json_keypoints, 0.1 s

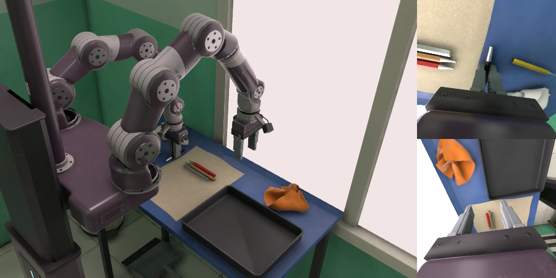R 450 -237 216, -1 0 -100, -100 -1 1, 60. L 460 109 16, 1 0 -100, -4 100 0, 12. Base. Camera -444 -913 1041, 60 56 -58, 69 -72 1
{"right": {"points": [451.2, -237.3, 335.7, 490.3, -236.8, 215.4, 410.3, -237.5, 216.0]}, "left": {"points": [458.6, 109.5, 135.6, 459.0, 125.3, 15.6, 460.3, 93.0, 15.7]}, "base": [0.0, 0.0, 0.000]}

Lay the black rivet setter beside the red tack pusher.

{"right": {"points": [451.2, -237.3, 335.7, 490.3, -237.0, 215.4, 410.3, -237.5, 216.0]}, "left": {"points": [458.6, 110.0, 145.7, 459.4, 119.9, 25.7, 459.7, 99.5, 25.7]}, "base": [0.0, 0.1, 0.000]}
